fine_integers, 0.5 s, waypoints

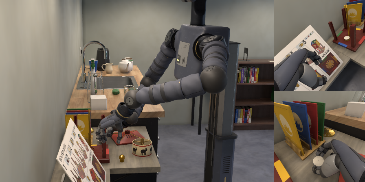R 489 -227 21, 58 8 -81, 26 -96 9, 32, tips 15 22 125, 24 68 126, 6 71 126, -10 40 66, -22 39 59. L 521 250 203, -7 -12 -99, -87 50 0, 44, tips 15 -17 124, 23 -76 126, 6 -77 126, -10 -40 66, -22 -39 59. Base. Camera 771 1583 735, -25 -94 -23, -97 26 1
48866,-22679,2078,29555,4306,9697,3249,1519,2244,12476,2394,6846,12557,638,7139,12604,-992,4005,6568,-2163,3911,5920,52093,25032,20320,15146,-26155,1071,4382,1516,-1735,12447,2342,-7572,12575,632,-7660,12569,-1001,-4036,6565,-2166,-3878,5945,0,0,0

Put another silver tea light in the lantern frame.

48878,-22682,3161,29558,4304,9697,1313,1499,3552,12178,2328,6359,12463,548,6056,12270,-988,4002,6055,-2048,4011,5571,52097,25027,20325,15137,-26143,1076,4364,1525,-1686,12449,2337,-7567,12577,633,-7645,12566,-1010,-4099,6484,-2142,-3881,5950,-5,0,-6
